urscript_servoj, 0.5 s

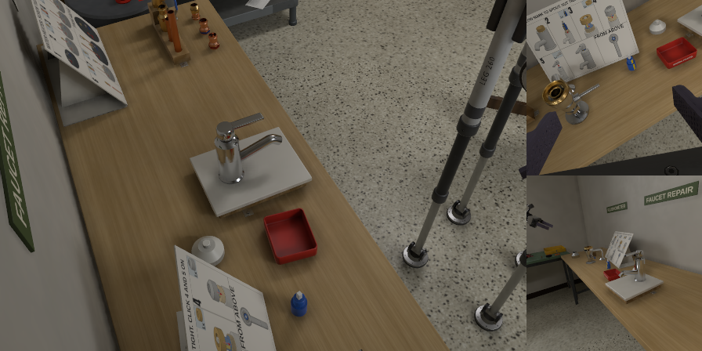R joints -98 59 43 136 73 86 11, 568 137 378, 67 -52 -53, -65 -75 -9, 110. Torso joints 666. Base. Camera 1215 189 1068, -42 -47 -78, -70 71 -4
servoj([-1.7139, 1.0337, 0.7531, 2.3779, 1.2824, 1.4972, 0.1924])
rq_move(0)
set_torso([0.666])
set_base([0.000, 0.000, 0.0000])

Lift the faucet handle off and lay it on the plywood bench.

set_base([-0.003, -0.041, -0.2090])
